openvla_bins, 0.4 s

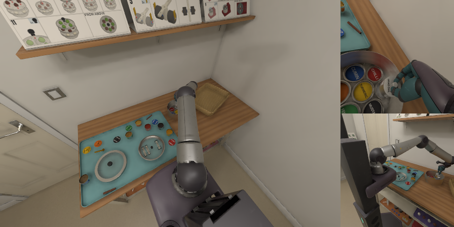R 72 -119 1082, 0 64 77, -85 -40 34, 3, tips 16 34 124, 16 59 125, 7 45 62, -10 43 56, -22 42 51. Base. Camera 1706, 0 -64 -77

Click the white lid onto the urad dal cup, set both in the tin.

128 138 141 128 128 128 0 128 128 128 128 128 128 128 128 128 128 128 128 128 128 128 128 128 128
